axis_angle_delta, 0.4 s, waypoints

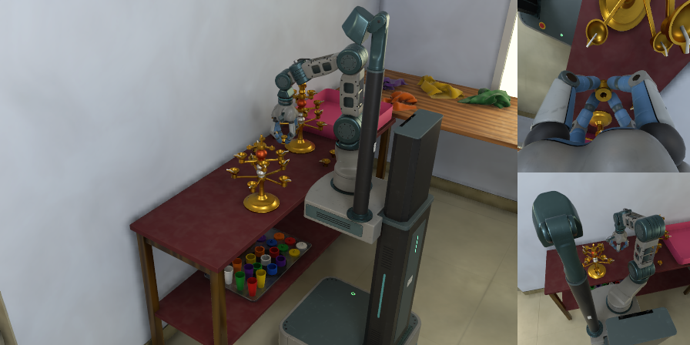R 429 -90 226, 1 0 -100, 94 -34 1, 23, tips 0 -21 157, 21 0 156, 0 20 157, -20 0 157. Base. Camera -709 1617 1273, 51 -69 -51, -80 -60 0

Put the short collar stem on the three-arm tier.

position: -0.7 11.7 11.9; rotation: 0.82 -0.57 0.00 1.1; gripper: 0.8; thumb: 0.0 1.3 -0.6; index: -2.0 0.0 -1.0; middle: 0.0 -2.0 -1.1; ring: 2.3 0.0 -1.2
base: 0.0 0.0 0.0
